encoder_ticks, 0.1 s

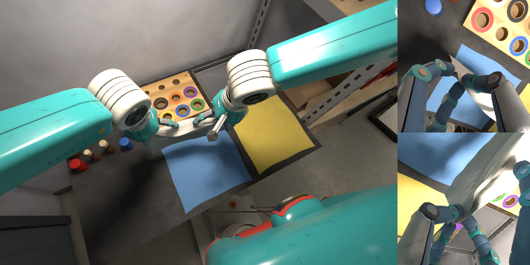R joints 135 19 -107 90 124 -60 87, 408 58 192, 21 -1 -98, 98 -7 21, 0, tips 0 -9 121, 75 0 122, 0 5 120, -23 0 123. L joints 131 73 -122 121 -73 59 56, 427 261 190, 20 -2 -98, 98 -8 20, 0, tips 0 6 120, 23 0 124, 0 -7 119, -76 0 122. Torso joints 398. Base. Camera 198 211 642, 37 -16 -91, -31 -95 4
3579,2266,832,3072,3455,1360,3041,0,0,-9,121,75,0,122,0,5,120,-23,0,123,3538,2884,656,3430,1223,2718,2682,0,0,6,120,23,0,124,0,-7,119,-76,0,122,398,0,0,2048

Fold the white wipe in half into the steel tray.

3578,2267,832,3073,3454,1360,3041,0,0,-2,117,75,0,121,0,-4,114,-23,0,123,3538,2882,656,3429,1223,2718,2683,0,0,-2,116,23,0,124,0,4,113,-75,0,121,398,0,0,2042
